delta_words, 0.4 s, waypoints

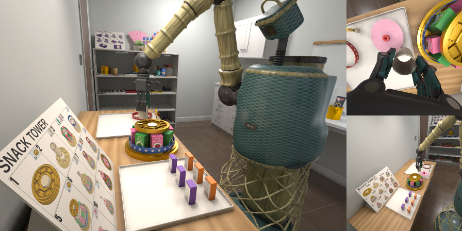R -148 246 967, 0 100 0, -20 1 -98, 52. Camera 400, 1 29 96, 100 -5 0

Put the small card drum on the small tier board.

R right 54 up 63 near 136 tipaway 0 close 2
